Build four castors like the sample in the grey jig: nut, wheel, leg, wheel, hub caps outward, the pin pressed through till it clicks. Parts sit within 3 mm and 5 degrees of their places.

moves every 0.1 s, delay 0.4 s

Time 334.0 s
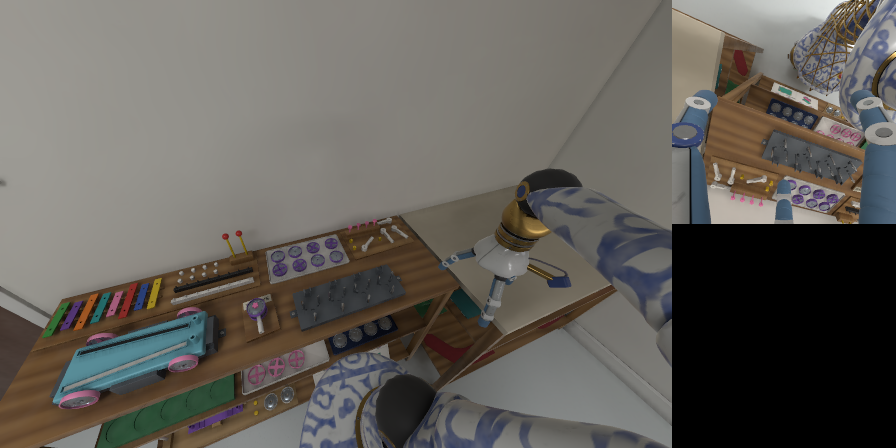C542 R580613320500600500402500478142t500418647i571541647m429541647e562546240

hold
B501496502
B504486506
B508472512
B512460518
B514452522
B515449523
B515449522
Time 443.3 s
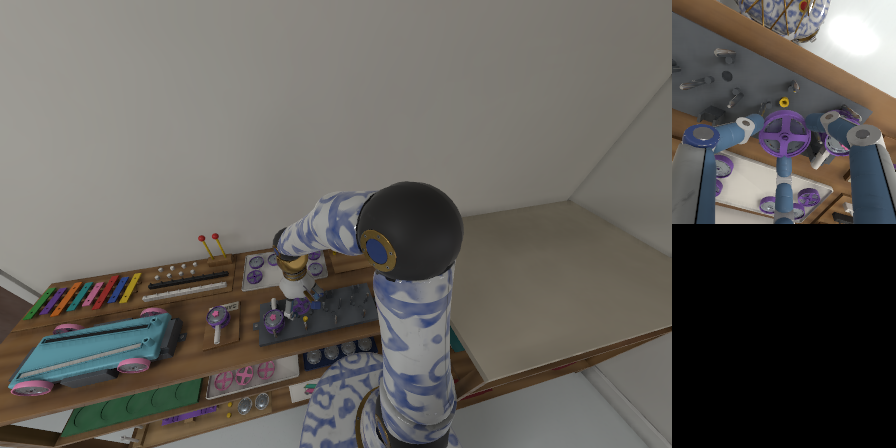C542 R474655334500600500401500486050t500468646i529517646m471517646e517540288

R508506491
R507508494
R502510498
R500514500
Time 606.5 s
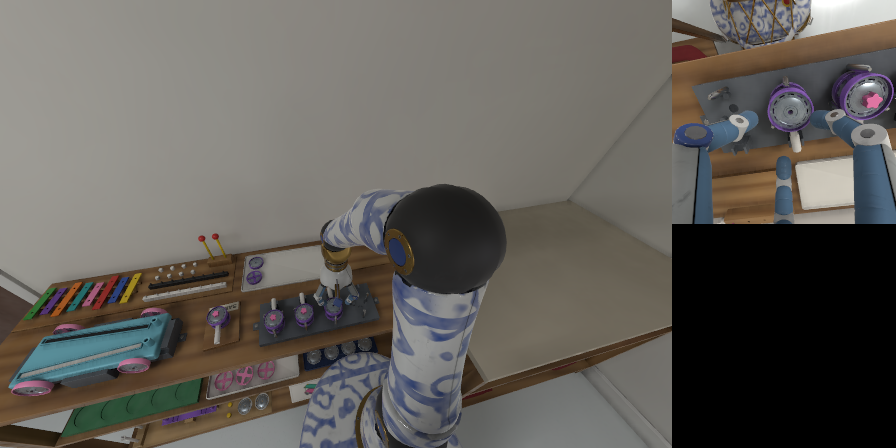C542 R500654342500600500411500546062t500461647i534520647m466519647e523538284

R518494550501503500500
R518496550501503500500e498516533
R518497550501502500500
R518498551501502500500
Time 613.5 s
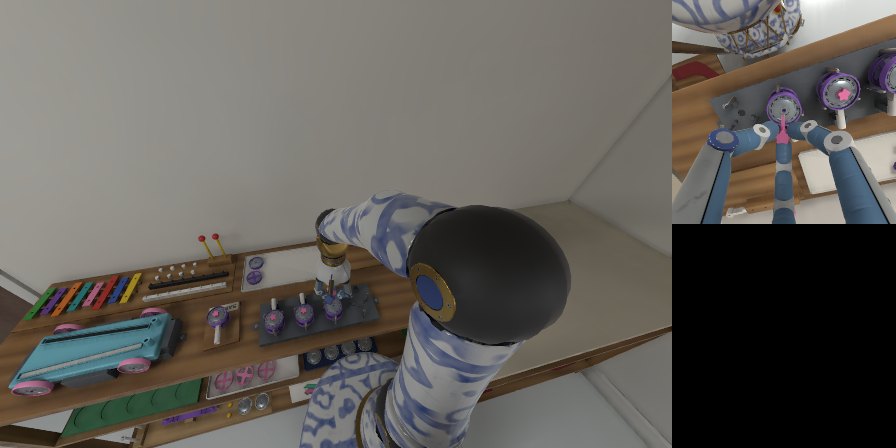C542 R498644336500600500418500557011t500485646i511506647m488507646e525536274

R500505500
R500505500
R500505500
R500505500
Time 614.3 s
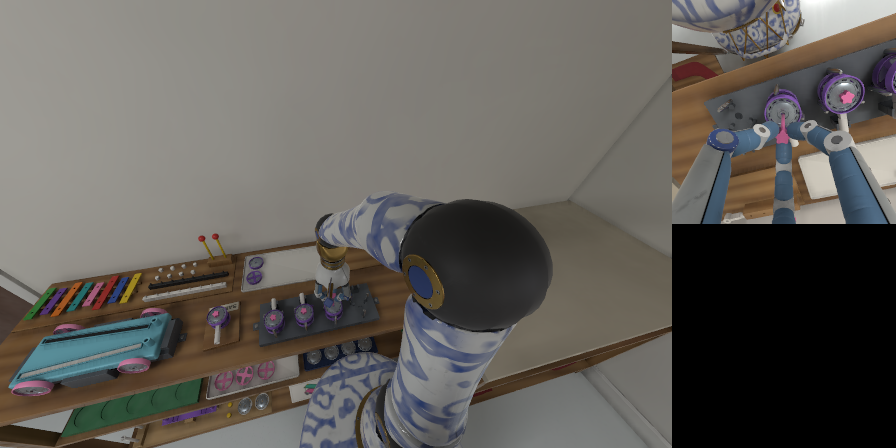C542 R498647336500600500418500557011t500485646i511506647m488507646e524537276

R500505500
R500505500
R500505500
R500506500
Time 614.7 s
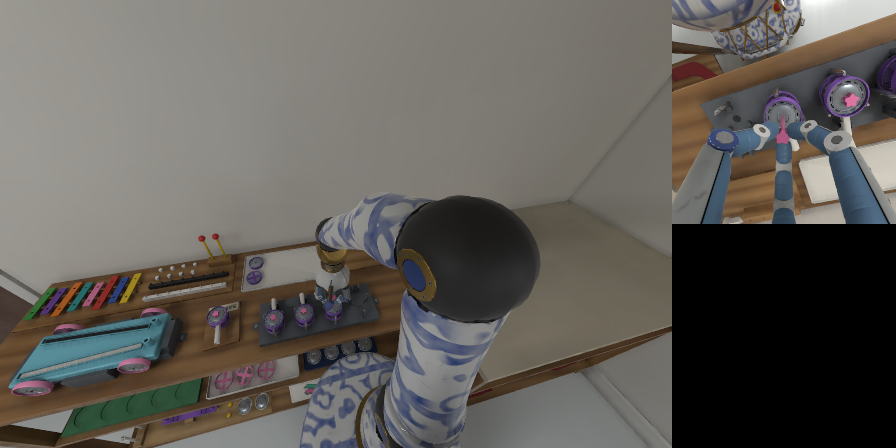C542 R498650336500600500418500557011t500485646i511506647m488507646e524537278

R500506500
R500507500m515489489
R500507500
R500507500
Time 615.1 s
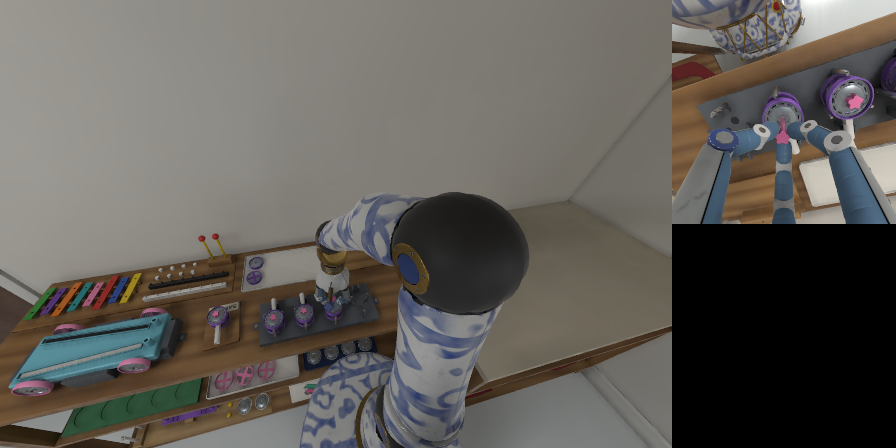C542 R497652336500600500418500557011t500485646i511506647m488507646e523537280

R500508500
R500509500
R500510500
R500508500
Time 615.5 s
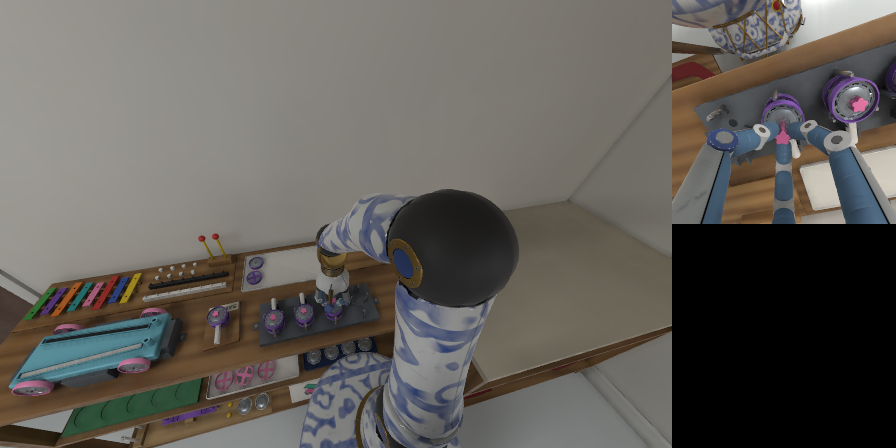C542 R497654336500600500418500557011t500485646i511506646m488506646e523538281

Ri487491492m515490491
R500504500
hold
hold
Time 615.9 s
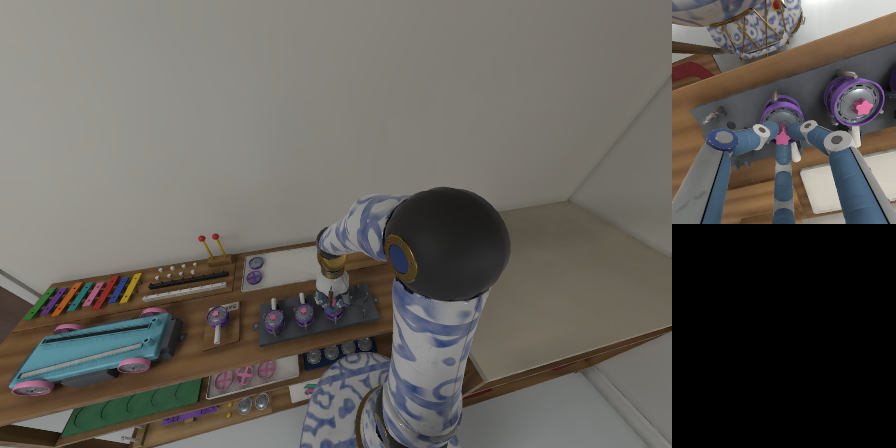C542 R497657336500600500418500557011t500485646i510506646m488506646e522538283

R500502500t500507497i493495496m508494496
R500501500t500501500i499499500m501499500
Rt500499500i501500500m499500500
Rt500499500i501501500m499501500
Rt500498499i502501499m499501499
R500500500t500498500i502501500m498501500
R500497500t500496500i503502500m497502500
R500494500t500498500i504502500
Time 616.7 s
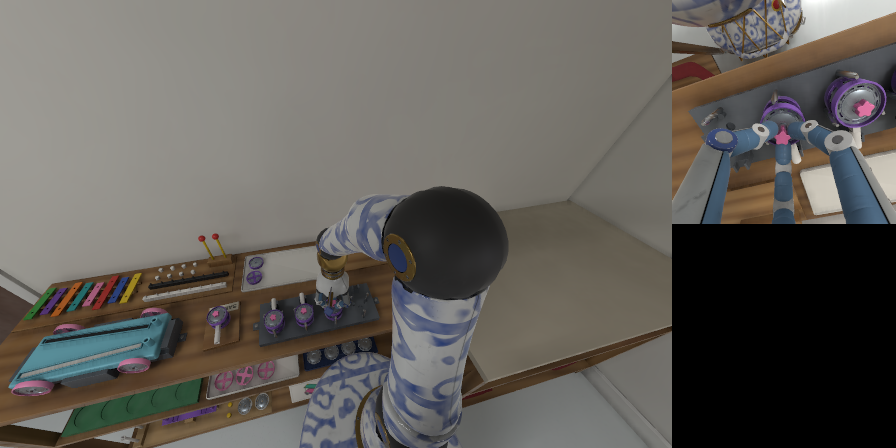C542 R497657336500600500418500557014t500484647i512507647m487507646e522538283

R501488501t500499500i504502500
R502484501m499501500
R501489500
hold
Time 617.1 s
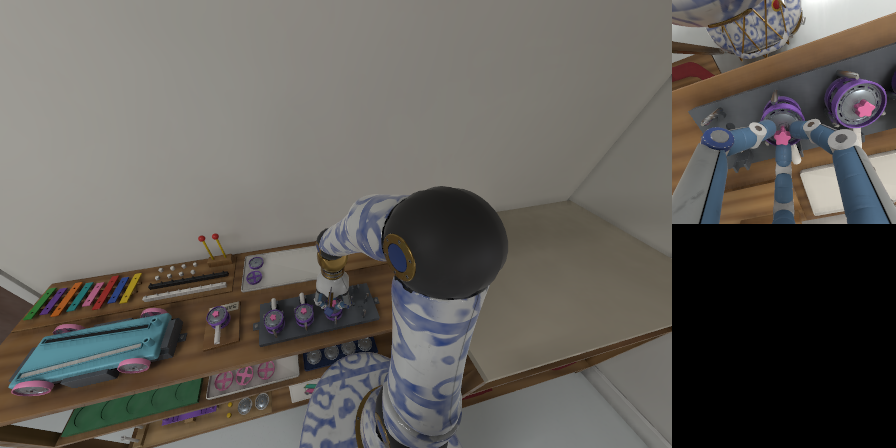C542 R497657336500600500418500557019t500481646i514508646m485508646e522538283

R500500500
hold
Rt500502500i498499500m502499500
Rt500504500i496498500m504498500
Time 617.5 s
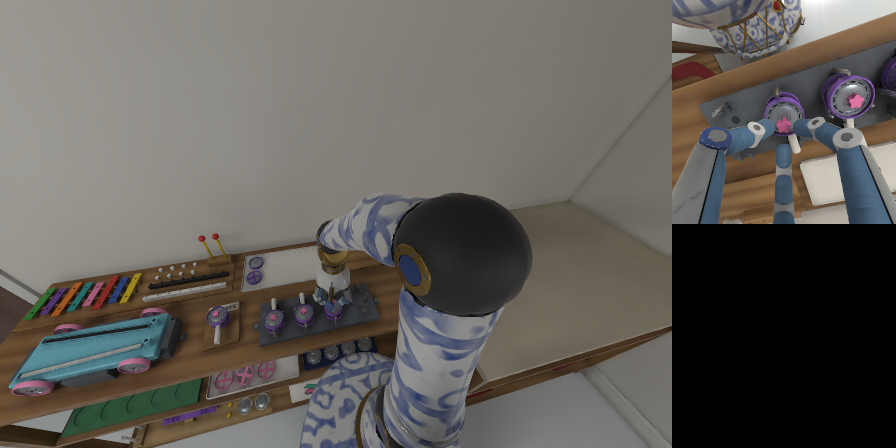C542 R498651336500600500418499557024t500480646i517510646m483510646e523537279

hold
Rt500504500i496498500m504498500
Rt500504500i496498500m504498500
Rt500504500i496498500m504498500
Rt500504500i496497500m504498500
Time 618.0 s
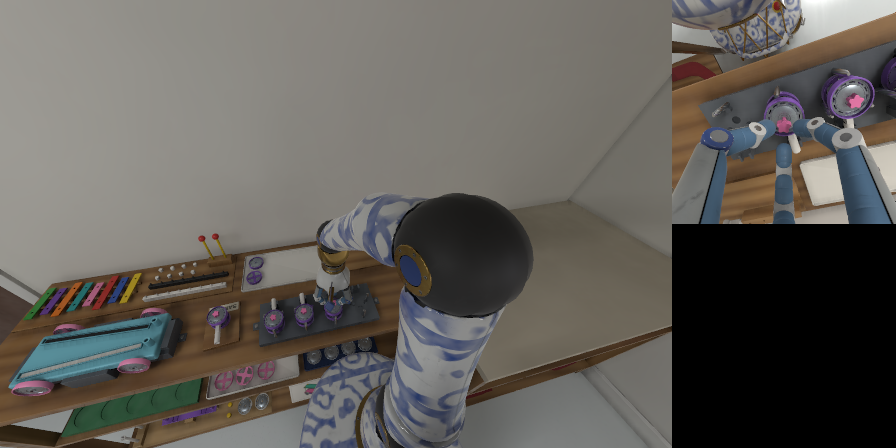C542 R498651336500600500418500557021t500482646i516509646m484509646e523537279

Rt500504500i496497500m504498500
Rt500504500i496497500m504498500
Rt500504500i495498500m504497500
Rt500504500i495498500m504497500
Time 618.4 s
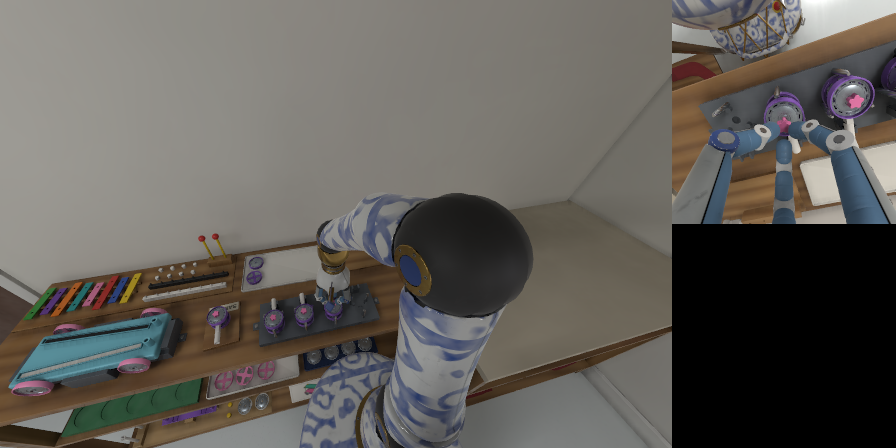C542 R498652336500600500418500557010t500487646i512507647m489507646e523537279

Rt500505500
Rt500504498i494496496m506497496
R501503499t500505498i493496496m507496496
R502506499
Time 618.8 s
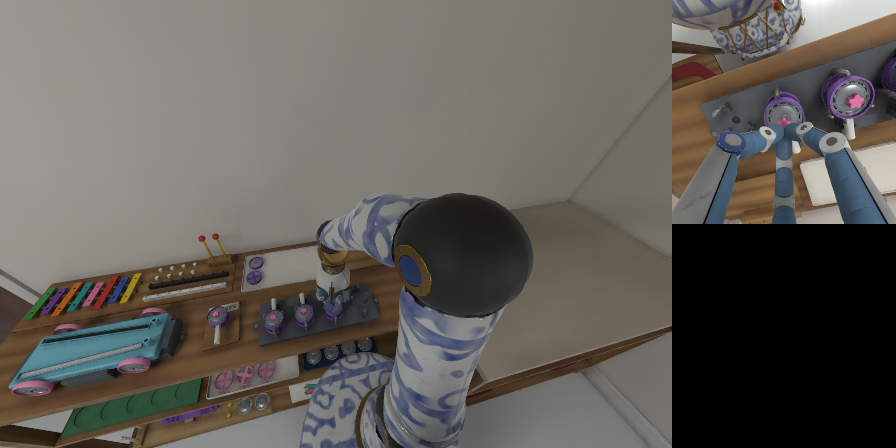C542 R498652336500600500418500557001t500491646i507504647m493504647e523537279

R502508499t500505498
R501508500
R501510500i493496497
R500511500
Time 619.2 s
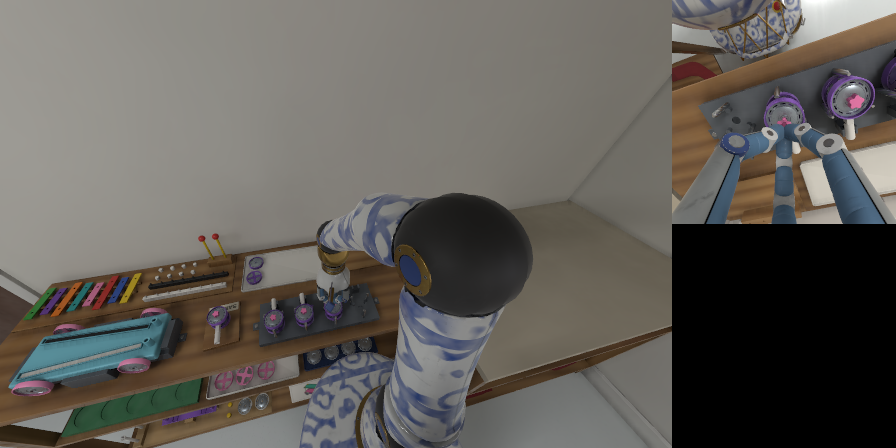C542 R498652336500600500418500557000t500493647i506504647m494504647e523537279

R500511499
R501511499
R501509500i494497497
Rt500504497
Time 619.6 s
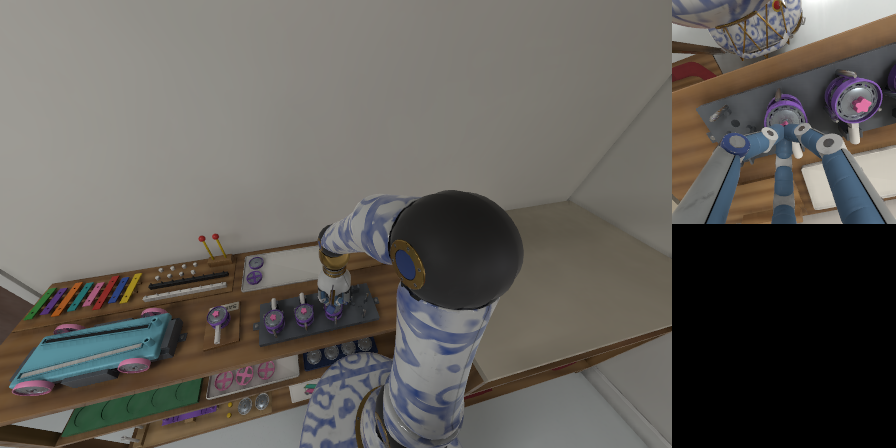C542 R498655336500600500418499557000t500493647i506503647m493504647e523537281

R501509499
R501509499
R501508499t500504498i494498498m505497498
R501501499t500496500i502503500m498502500
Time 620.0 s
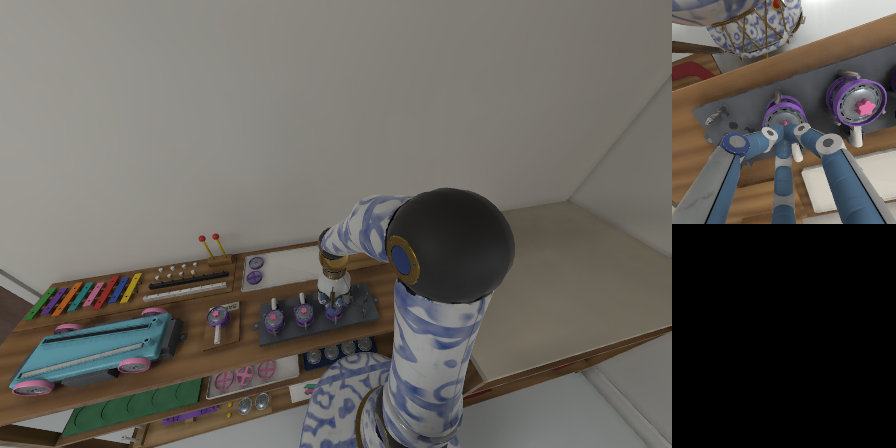C542 R498656336499600501418499557000t500492647i506503647m493503647e522538282

R501495500t500482501i516511501m484510501
R502491504t500474500i524515500m476514500
R504491508500499500500t500477500i522513500m478513500
R506494516500498500500t500488499
R508495524500497500500
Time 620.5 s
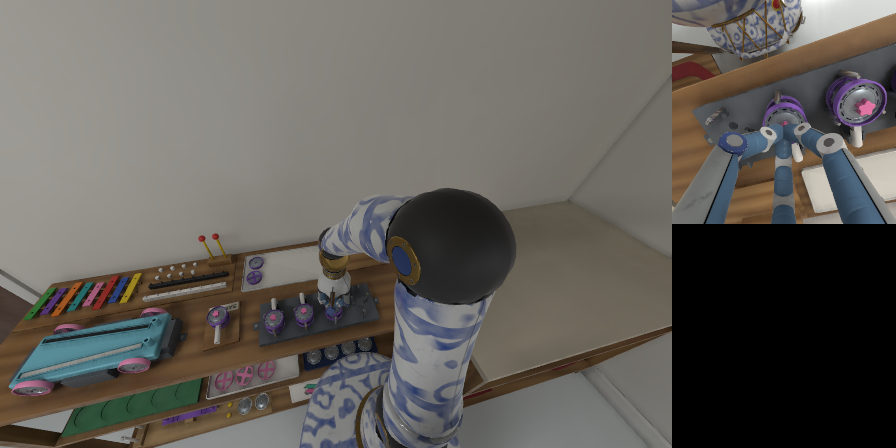C542 R498656336499600500418499557000t500491647i506503647m493503647e523538282

R510496532500496500500m498501500
R512497537500496500500i500499500
R514498543500495500500i500499500m501500500
R516499546501495500500
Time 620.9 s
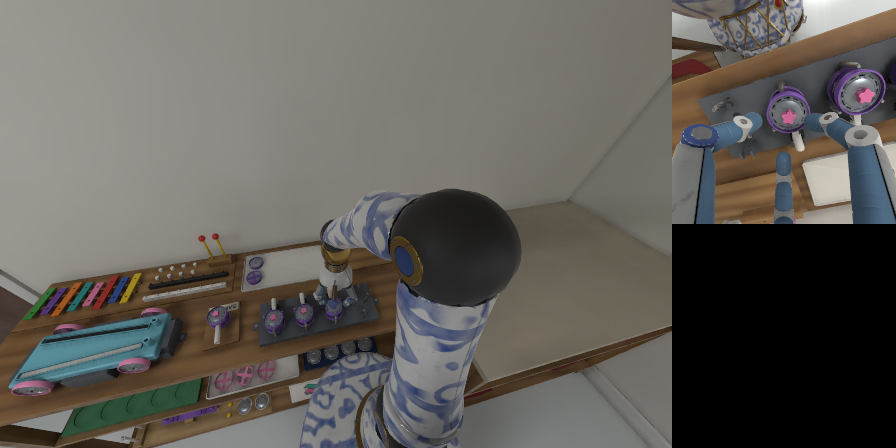C542 R500653340500600500417500556053t500464647i530518647m470517647e523538282

R517500547501495500500
R517501548501494500500
R516502549501494500500
R516503547501494500500
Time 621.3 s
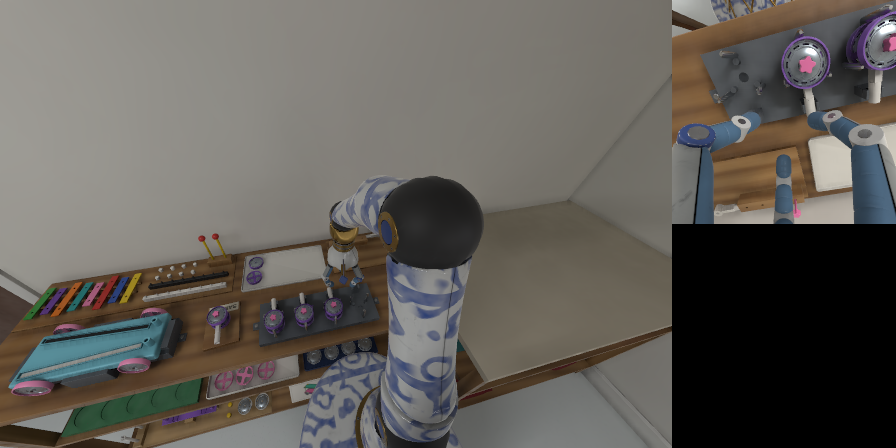C542 R505651356500600499413500550057t500464647i531518647m468518647e522541293

R516505547501495500500
R516506547501495501500
R516508547502495501500
R516510546502495500500
